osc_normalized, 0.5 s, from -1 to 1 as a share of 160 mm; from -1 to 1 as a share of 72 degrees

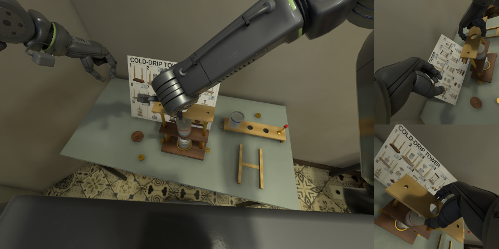R 417 34 295, 0 0 -100, 99 -17 0, 51, tips 12 7 105, 20 71 105, 5 71 105, -8 36 47, -19 35 42. L 453 250 383, 0 0 -100, -71 70 0, 14, tips 12 -26 104, 20 -53 106, 6 -53 105, -8 -34 55, -18 -33 50. Base. Head 3 59. Camera 122 6 681, 52 3 -85, 5 -100 0

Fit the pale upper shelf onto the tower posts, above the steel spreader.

[0.004, -0.002, -0.064, 0.007, -0.003, 0.000, 0.11, 0.000, 0.000, 0.000, 0.000, 0.000, 0.000, 0.000, 0.000, 0.000, 0.000, 0.000, 0.000, 0.000, 0.000, 0.000, 0.000, 0.000, 0.000, 0.000, 0.000, 0.000, 0.66, 0.000, 0.000, 0.000, 0.000, 0.000, 0.000, 0.000, 0.000, 0.000, 0.000, 0.000, 0.000, 0.000, 0.000, 0.000, 0.000, 0.000, 0.000, 0.000, 0.000]
